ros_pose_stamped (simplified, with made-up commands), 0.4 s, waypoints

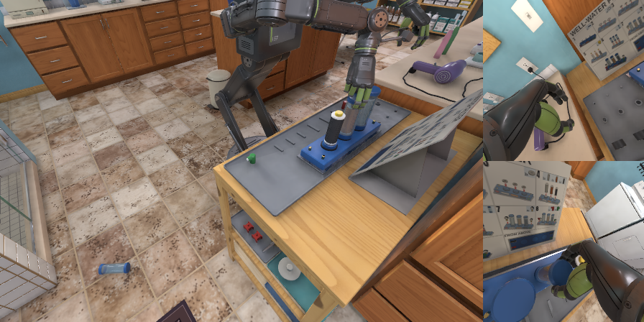R 559 -105 982, -10 14 -98, 60 -78 -17, 51, tips 14 9 124, 24 75 125, 6 75 126, -10 41 57, -22 41 53. L 496 322 1048, 4 0 -100, -100 0 -4, 41, tips 15 -19 124, 23 -74 126, 6 -75 126, -10 -40 66, -22 -39 60. Base. Camera 861 -816 1379, -57 42 -70, 62 78 -3
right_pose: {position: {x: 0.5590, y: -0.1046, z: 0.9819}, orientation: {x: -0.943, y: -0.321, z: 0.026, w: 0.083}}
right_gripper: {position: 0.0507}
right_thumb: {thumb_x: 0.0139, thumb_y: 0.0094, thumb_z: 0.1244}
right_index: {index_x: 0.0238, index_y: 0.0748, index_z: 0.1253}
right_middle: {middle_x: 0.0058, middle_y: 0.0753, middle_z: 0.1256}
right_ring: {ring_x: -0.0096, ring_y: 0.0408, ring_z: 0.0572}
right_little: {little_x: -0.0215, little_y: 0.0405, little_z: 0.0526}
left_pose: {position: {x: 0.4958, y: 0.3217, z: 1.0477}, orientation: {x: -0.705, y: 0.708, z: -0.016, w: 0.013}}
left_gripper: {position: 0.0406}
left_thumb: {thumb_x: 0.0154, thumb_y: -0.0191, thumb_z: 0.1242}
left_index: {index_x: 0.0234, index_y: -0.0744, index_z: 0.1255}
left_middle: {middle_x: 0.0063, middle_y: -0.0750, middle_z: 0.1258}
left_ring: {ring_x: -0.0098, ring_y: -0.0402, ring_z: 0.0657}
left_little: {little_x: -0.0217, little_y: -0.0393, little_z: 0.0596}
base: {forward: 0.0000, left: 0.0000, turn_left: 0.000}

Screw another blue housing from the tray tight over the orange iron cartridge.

right_pose: {position: {x: 0.5582, y: -0.1056, z: 0.9839}, orientation: {x: -0.984, y: -0.153, z: 0.007, w: 0.086}}
right_gripper: {position: 0.0354}
right_thumb: {thumb_x: 0.0184, thumb_y: 0.0344, thumb_z: 0.1213}
right_index: {index_x: 0.0225, index_y: 0.0635, index_z: 0.1231}
right_middle: {middle_x: 0.0054, middle_y: 0.0627, middle_z: 0.1221}
right_ring: {ring_x: -0.0106, ring_y: 0.0420, ring_z: 0.0559}
right_little: {little_x: -0.0215, little_y: 0.0414, little_z: 0.0508}
left_pose: {position: {x: 0.4955, y: 0.3216, z: 1.0479}, orientation: {x: -0.705, y: 0.709, z: -0.016, w: 0.013}}
left_thumb: {thumb_x: 0.0153, thumb_y: -0.0185, thumb_z: 0.1243}
left_index: {index_x: 0.0236, index_y: -0.0752, index_z: 0.1256}
left_middle: {middle_x: 0.0063, middle_y: -0.0753, middle_z: 0.1258}
left_ring: {ring_x: -0.0098, ring_y: -0.0402, ring_z: 0.0658}
left_little: {little_x: -0.0213, little_y: -0.0392, little_z: 0.0589}
base: {forward: 0.0000, left: -0.0001, turn_left: 0.000}
